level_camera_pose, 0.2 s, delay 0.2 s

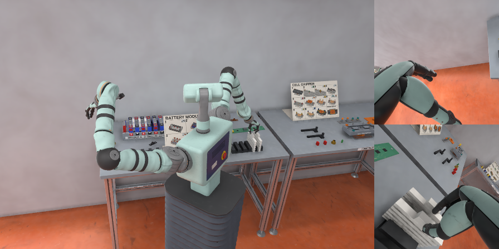R 490 1161 1823, 0 100 0, 98 0 21, 13, tips 12 21 105, 13 58 105, 6 36 62. L -379 760 1261, -1 100 0, 84 1 -54, 81, tips 13 10 103, 18 -89 104, 3 -90 105. Base. Camera 1287, 2 52 85, 100 -4 0
R623790706500600500598500521013t500500500i500500500m500500500 L405690565499600500584501446081t500500500i500500500m500500500 B500500500

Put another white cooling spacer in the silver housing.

R623795706500600500598500521013m499500500
